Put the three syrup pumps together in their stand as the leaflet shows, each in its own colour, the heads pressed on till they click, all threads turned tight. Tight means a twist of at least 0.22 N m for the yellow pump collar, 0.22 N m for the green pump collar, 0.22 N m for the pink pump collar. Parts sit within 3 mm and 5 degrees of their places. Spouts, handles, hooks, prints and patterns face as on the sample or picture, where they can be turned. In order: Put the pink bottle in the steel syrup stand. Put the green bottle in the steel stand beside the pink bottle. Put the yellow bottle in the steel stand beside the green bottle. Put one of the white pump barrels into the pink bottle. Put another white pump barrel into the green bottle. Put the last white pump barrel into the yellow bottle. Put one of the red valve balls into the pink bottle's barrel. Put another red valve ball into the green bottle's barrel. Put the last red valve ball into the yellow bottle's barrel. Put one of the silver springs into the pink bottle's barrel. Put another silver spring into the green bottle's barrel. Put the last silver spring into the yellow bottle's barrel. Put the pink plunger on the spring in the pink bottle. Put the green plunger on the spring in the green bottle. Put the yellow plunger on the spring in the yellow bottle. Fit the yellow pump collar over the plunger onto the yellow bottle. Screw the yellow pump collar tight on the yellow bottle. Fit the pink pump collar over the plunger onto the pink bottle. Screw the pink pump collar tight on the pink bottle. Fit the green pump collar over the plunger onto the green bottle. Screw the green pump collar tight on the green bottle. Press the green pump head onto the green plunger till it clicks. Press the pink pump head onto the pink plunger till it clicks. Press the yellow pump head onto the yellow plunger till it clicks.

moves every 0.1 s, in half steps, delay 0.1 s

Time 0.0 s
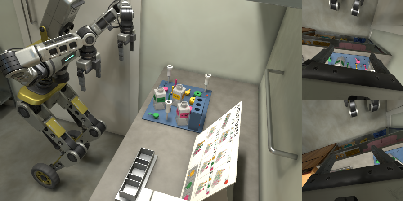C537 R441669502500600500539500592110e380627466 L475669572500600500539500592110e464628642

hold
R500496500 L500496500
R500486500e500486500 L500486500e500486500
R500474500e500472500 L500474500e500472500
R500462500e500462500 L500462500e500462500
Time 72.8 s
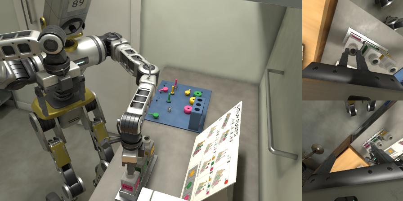C537 R439631413500600500575500566110e369590406 L491693403500600500506500600023e502640475

L516454529500494500500
L540462562500484500503
L560482595501474501500
L573496613501470501500
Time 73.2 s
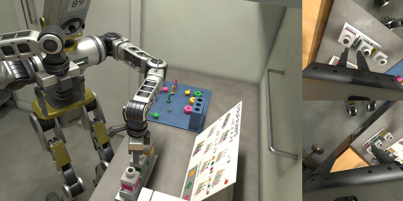C537 R439631412500600500575500566110e369590406 L497685413501600499498501600026e510637481

L574502617501470501500
L573504616501470501500
L573506616501468501500
L573508616503468500500
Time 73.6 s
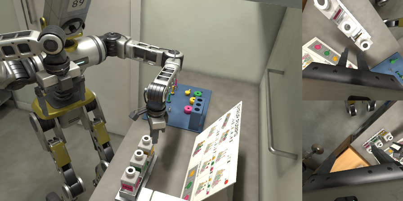C537 R439631413500600500575500566110e369590406 L512685438500600499476501597026e529638505

L573510616503468500500
L574508615500468500500
L574508615500470500500e510496623
L571508615501470501500
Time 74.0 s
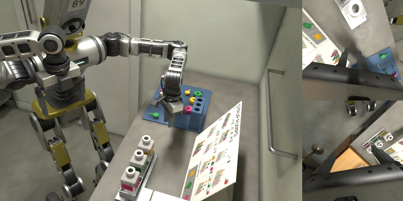C537 R439631413500600500575500566110e369590406 L528687463500600499453501588026e536640531

L571508615501470501500
L573508613501470499500
L573508613501470499500
L573508613500470500500
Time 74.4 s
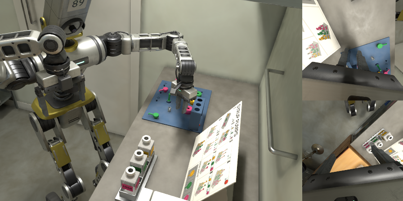C537 R439631413500600500575500566110e369590406 L543689488500600499435501576026e534639557

L574508615501470501500
L574508615503470500500
L573510613501468499500
L571518612500468500500
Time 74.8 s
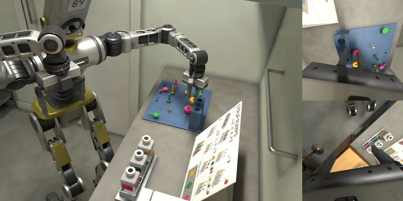C537 R439631413500600500575500566110e369590406 L559691513500600500419500559026e526638575

L569532609500468500500
L562556599501472499500
L556578590501478499500
L552592580500482500500
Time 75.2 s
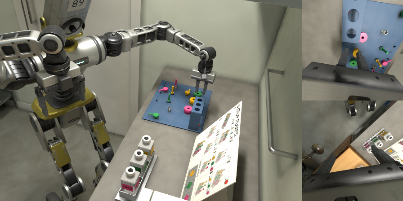C537 R439631413500600500575500566110e369590406 L573700535500600500408500539026e520637583

L547592572500482500500
L536574554501486499500
L525552537500490497500
L514526520
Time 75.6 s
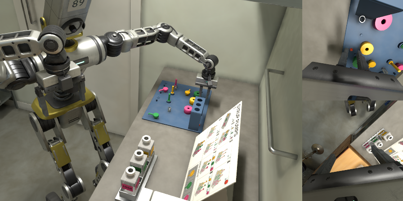C537 R440631413500600500575500566110e369590406 L582717550500600500404500528026e521639582

L503508506500498500500
hold
hold
L501500499
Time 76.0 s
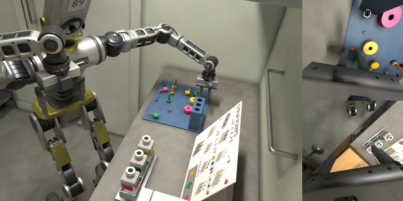C537 R439631413500600500575500566110e369590406 L583719551500600500404500527026e522640581

hold
L500510500
L497526503
L497536503
